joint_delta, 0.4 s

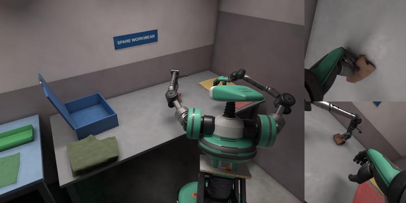R joints 123 35 -73 102 -88 64 -163, 553 37 203, 12 17 -98, 57 79 21, 48, tips 15 15 125, 21 79 126, 4 78 126, -13 79 121, -27 81 109. L joints 113 37 -75 39 76 -102 13, 655 384 48, -58 -10 -81, -79 -20 58, 6, tips 16 -36 125, 21 -58 126, 3 -56 125, -13 -52 122, -28 -52 109. Torso joints 91. Base. Camera -898 207 1003, 81 21 -55, 22 -97 -4

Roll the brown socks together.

R500500500500500500500499t500500500m500500500r500500500l500500500 L503440493376489509463494t503467484i498519492m501509496r500501500l500500500 B500500500
